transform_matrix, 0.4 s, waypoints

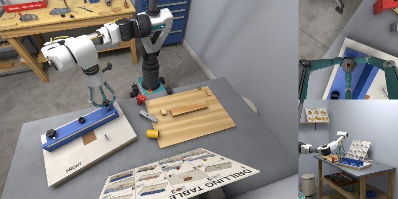R 497 -429 96, 0 0 -100, 100 4 0, 29, tips 0 -20 198, 18 11 199, -18 11 199. Base. Camera 963 -365 654, -57 20 -79, 36 93 -2
matrix: -0.037 0.999 0.004 0.497 0.999 0.037 -0.003 -0.429 -0.003 0.004 -1.000 0.096; gripper: 0.029; thumb: 0.000 -0.020 0.198; index: 0.018 0.011 0.199; middle: -0.018 0.011 0.199
base: 0.000 0.000 0.000

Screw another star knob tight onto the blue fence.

matrix: -0.117 0.993 0.011 0.501 0.993 0.117 -0.008 -0.429 -0.009 0.010 -1.000 0.096; gripper: 0.014; thumb: 0.000 -0.010 0.196; index: 0.003 0.004 0.195; middle: -0.002 0.002 0.194
